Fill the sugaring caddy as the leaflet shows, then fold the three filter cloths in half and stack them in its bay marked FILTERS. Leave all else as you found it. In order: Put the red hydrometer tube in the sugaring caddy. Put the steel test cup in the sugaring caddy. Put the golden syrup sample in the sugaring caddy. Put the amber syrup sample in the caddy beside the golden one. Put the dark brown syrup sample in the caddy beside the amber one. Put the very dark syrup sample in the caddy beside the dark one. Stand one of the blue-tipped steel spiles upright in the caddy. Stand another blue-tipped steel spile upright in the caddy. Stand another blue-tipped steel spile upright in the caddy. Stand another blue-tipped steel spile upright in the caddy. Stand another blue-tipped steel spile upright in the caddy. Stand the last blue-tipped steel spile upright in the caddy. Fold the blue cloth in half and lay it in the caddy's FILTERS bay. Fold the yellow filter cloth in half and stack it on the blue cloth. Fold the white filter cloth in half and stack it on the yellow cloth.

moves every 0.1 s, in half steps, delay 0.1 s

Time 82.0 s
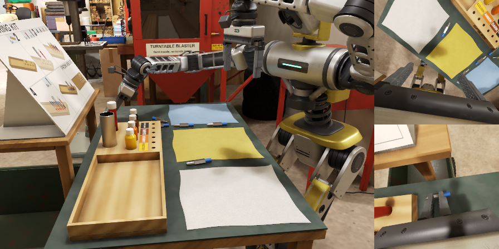C522 R428599527444582487479501598013e507561588 L542546463500600500444500583110e593504413

R485522498
R489516498
R494510499
hold
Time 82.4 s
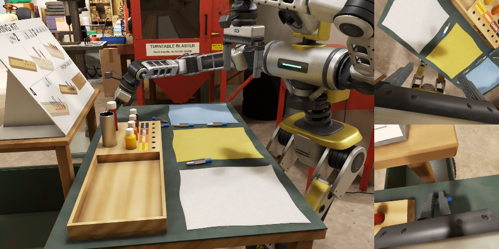C522 R425603527444582488479500598013e506563585 L542546463500600500444500583110e593504413

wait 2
R498502499
R496504500
R494508499
R494508499
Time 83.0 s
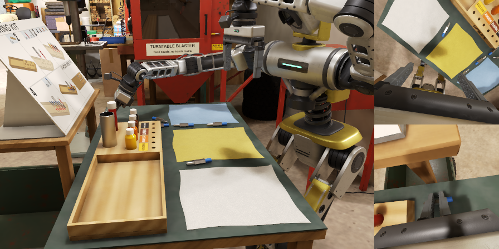C522 R424604526444582488479500598013e505564585 L542546463500600500444500583110e593504413

R494508499
R494508499
R494508499
R494508499
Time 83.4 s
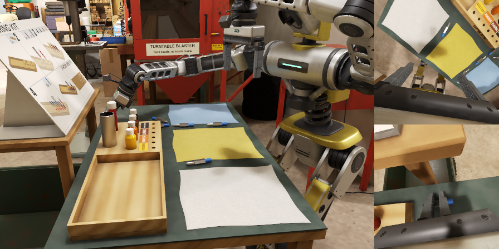C522 R423606526444582488479500598013e505564583 L542546463500600500444500583110e593504413

R494508499
R494508499
R496508500
R496508500
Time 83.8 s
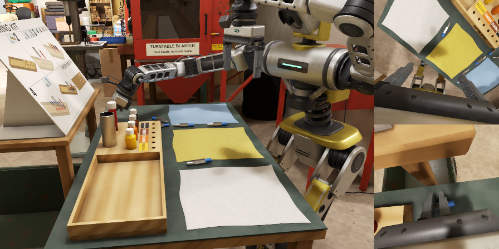C522 R422607526444582488479500598013e505565582 L542546463500600500444500583110e593504413

R496508500
R497506498
R498506499
R500506500
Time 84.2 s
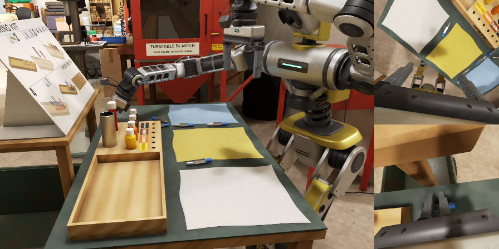C522 R421609526444582488479500598013e504566581 L542546463500600500444500583110e593504413

R500506500
R500506500
R500506500
R500508500
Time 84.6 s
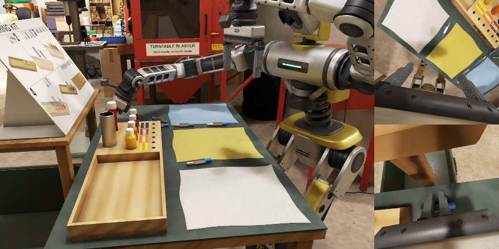C522 R421610526444582488479500598013e504566581 L542546463500600500444500583110e593504413

hold
R500502500
hold
hold
hold
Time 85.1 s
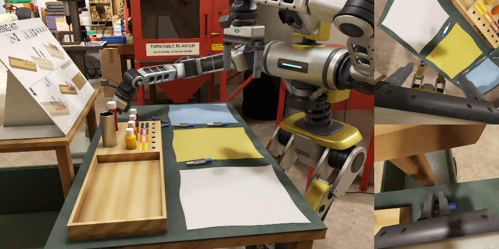C522 R421610526444582488479500598013e504566581 L542546463500600500444500583110e593504413

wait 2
R502500501
R504500500
R509500501
R512500503
R518500504
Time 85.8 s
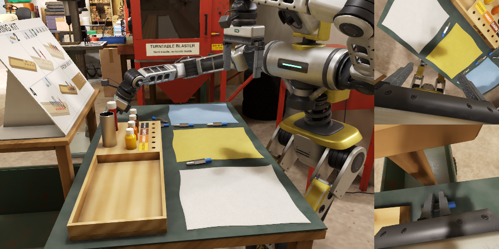C522 R422610526444582488479500598013e505566582 L542546463500600500444500583110e593504413

R523500505
R527500505
R529500506
R529500506
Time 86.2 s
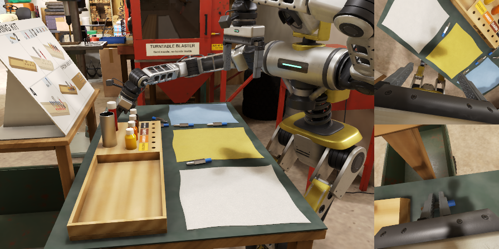C522 R426610527444582488479500598013e507565586 L542546463500600500444500583110e593504413

R529500506
R529500506
R531500507
R531500507
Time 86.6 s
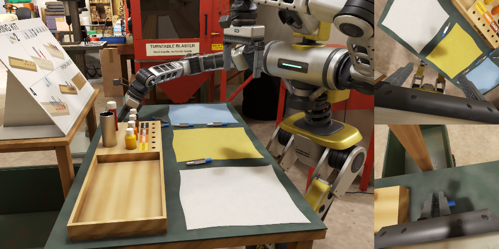C522 R433610528444582488479500598013e509564591 L542546463500600500444500583110e593504413

R529500506
R529500506
R529500506
R525500506
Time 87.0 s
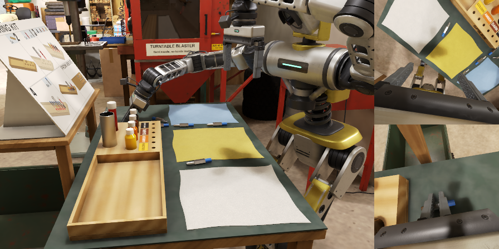C522 R439610530444582488479500598013e512562595 L542546463500600500444500583110e593504413

R520500503
R512502503
R506502501
hold
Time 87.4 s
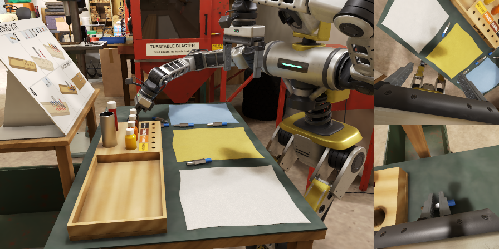C522 R443610530444582488479500598013e513560598 L542546463500600500444500583110e593504413

R502502501
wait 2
R500500500
R498498499
R497490498
